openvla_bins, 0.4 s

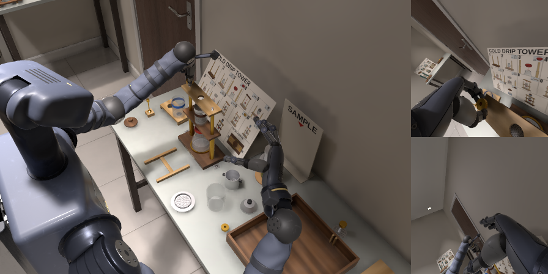R 91 8 926, -70 -48 53, 63 -77 13, 96, tips 15 -12 123, 21 106 124, 4 106 125, -13 107 122, -28 104 102. L -60 -218 1483, -1 69 73, 6 73 -69, 20, tips 15 -28 124, 24 -64 125, 6 -63 125, -10 -43 56, -22 -42 51. Base. Camera 1251, 0 -68 -73

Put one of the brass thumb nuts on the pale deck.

128 128 128 128 128 128 255 128 128 128 128 128 128 128 128 128 128 128 128 128 128 128 128 133 133 128 128 128 13 128 128 128 128 128 128 128 128 128 128 128 128 128 128 128 128 128 128
